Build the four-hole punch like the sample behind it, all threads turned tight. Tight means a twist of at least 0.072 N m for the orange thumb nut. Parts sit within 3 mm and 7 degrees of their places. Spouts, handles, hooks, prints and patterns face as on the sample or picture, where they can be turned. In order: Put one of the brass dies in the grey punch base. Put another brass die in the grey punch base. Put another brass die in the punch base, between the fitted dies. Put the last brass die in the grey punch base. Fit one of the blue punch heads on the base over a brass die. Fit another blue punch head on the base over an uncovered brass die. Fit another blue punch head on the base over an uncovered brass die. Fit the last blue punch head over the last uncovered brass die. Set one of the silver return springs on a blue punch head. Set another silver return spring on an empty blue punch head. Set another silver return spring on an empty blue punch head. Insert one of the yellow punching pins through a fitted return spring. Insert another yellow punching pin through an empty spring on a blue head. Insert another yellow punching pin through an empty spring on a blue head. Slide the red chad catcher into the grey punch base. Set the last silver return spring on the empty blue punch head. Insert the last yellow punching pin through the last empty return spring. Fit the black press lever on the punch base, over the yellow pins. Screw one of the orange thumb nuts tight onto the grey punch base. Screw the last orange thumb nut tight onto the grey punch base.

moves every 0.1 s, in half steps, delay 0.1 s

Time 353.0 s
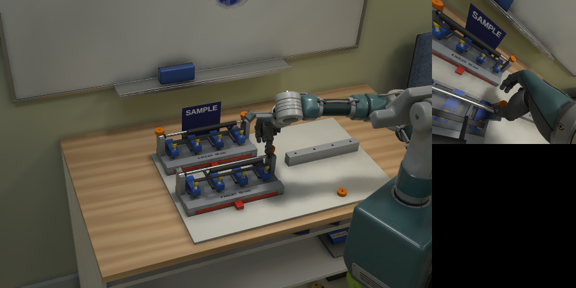C537 R545767613500600500475500597039t517519624i524573625m507573625r490540566l479540559e636724597

R510498534t498506500
R526500524t497502500
R536500509
R535500492t497498500
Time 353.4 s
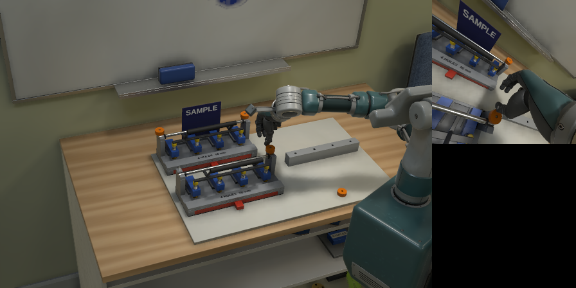C537 R548767620500600500475500597032t516526624i524573625m507573625r490540566l479540559e637723597

R526498475t499496500
R511498464t500495501
R493498461t501495501
R483500462t502495501
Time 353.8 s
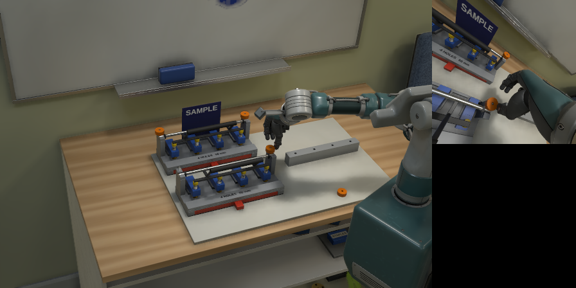C537 R553767615500600500475500597034t513523624i524573625m507573625r490540566l479540559e643723597

R484500464
R492500473500486500500t504500500
R498498485500446500500e542492496
R503498494499412499500t500502500e570490492
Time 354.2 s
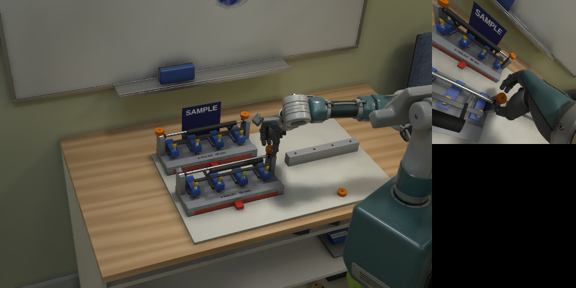C537 R550767609500600500466500594038t516519625i524573625m507573625r490540566l479540559e640724597

R504498498500396500500
R500500500499396501500
R500498500500404503500
R499498499500414503500
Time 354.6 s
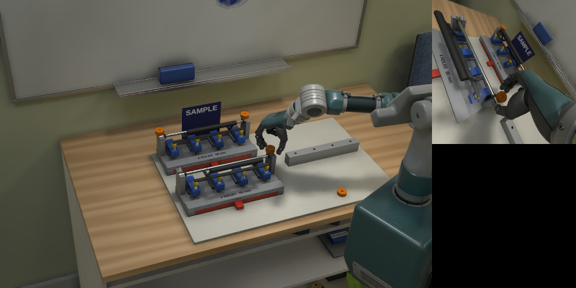C537 R551767608501600500412501548037t515521625i524573625m507573625r490540566l479540559e654723595

R500496500500444503500
hold
R500498497
hold
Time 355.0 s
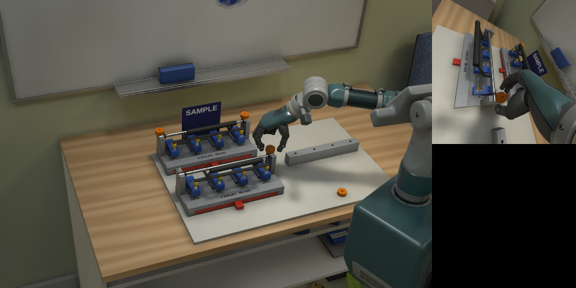C537 R551767609500600500401500516037t515521625i524573625m507573625r490540566l479540559e656723594

hold
Rt500503500i500499500m500498500
Rt500506500i500496500m500495500
R501500499
Rt500506500i500496500m500495500
Rt500505500i500496500m500495500
